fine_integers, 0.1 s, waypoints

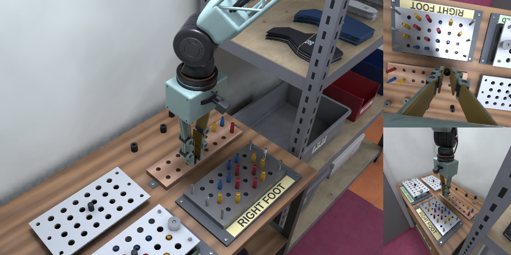R 744 551 942, 2 1 -100, -20 98 0, 18. Base. Camera 153 950 1688, 61 -41 -68, -54 -84 1
74402,55060,94199,-3158,31034,104,1849,0,0,0

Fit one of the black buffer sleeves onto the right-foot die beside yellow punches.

71309,55770,94944,-3089,31288,10,1518,38,27,5
